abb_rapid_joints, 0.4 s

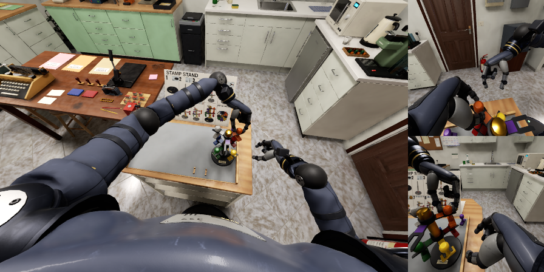R joints -18 32 -5 136 25 -58 57, 411 -180 185, 18 57 -80, 96 -29 1, 26, tips 15 19 124, 15 76 126, 6 44 74, -10 40 66, -21 40 59. L joints 62 5 -63 61 100 -78 -27, 487 -100 228, -52 -9 -85, -14 99 -1, 15, tips 15 -24 125, 15 -64 126, 7 -44 65, -10 -41 58, -22 -40 53. Torso joints 878. Base. Head 8 57. Camera 119 9 716, 54 8 -84, 14 -99 0
T_ROB_R: MoveAbsJ [-18.1,32.4,-5.1,135.6,25.1,-58.4,57.0], vmax, fine, tool0;
T_ROB_R: g_MoveTo 26.2;
T_ROB_R: Set_thumb [15.1,18.6,124.3];
T_ROB_R: Set_index [15.1,75.7,125.8];
T_ROB_R: Set_middle [6.5,43.8,74.2];
T_ROB_R: Set_ring [-10.0,40.1,65.9];
T_ROB_R: Set_little [-21.1,39.5,59.1];
T_ROB_L: MoveAbsJ [61.8,5.5,-63.3,61.1,99.5,-78.2,-26.9], vmax, fine, tool0;
T_ROB_L: g_MoveTo 15.1;
T_ROB_L: Set_thumb [15.0,-24.2,124.7];
T_ROB_L: Set_index [15.1,-64.4,126.3];
T_ROB_L: Set_middle [6.9,-44.2,65.1];
T_ROB_L: Set_ring [-10.0,-40.7,57.8];
T_ROB_L: Set_little [-22.0,-40.2,53.0];
Set_torso [877.9];
Set_base [0.0,0.0,0.0];
Set_head [8.0,57.2];

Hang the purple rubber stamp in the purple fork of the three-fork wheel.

T_ROB_R: Set_thumb [15.3,17.8,124.3];
T_ROB_R: Set_middle [6.5,43.9,73.9];
T_ROB_R: Set_little [-21.7,39.6,58.5];
T_ROB_L: g_MoveTo 26.7;
T_ROB_L: Set_thumb [14.9,-18.1,124.3];
T_ROB_L: Set_index [15.0,-76.4,125.5];
T_ROB_L: Set_middle [6.4,-43.1,70.8];
T_ROB_L: Set_ring [-10.0,-41.2,62.0];
T_ROB_L: Set_little [-21.0,-38.8,55.6];
